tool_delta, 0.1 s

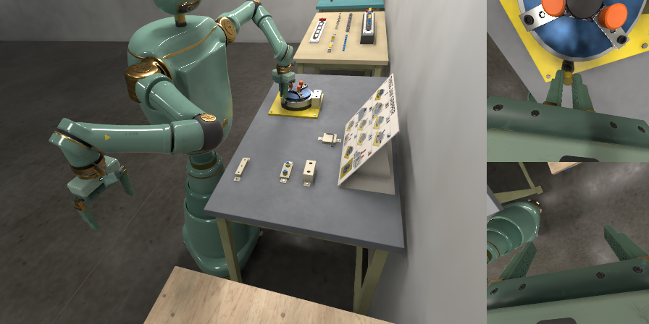R -383 530 515, 0 100 0, -44 0 -90, 110. L 132 703 1369, -1 100 0, 63 0 -78, 15. Base. Camera 805, -6 63 77, 100 10 0

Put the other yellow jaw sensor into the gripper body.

R500500500 L499500505500500500485 B500500500
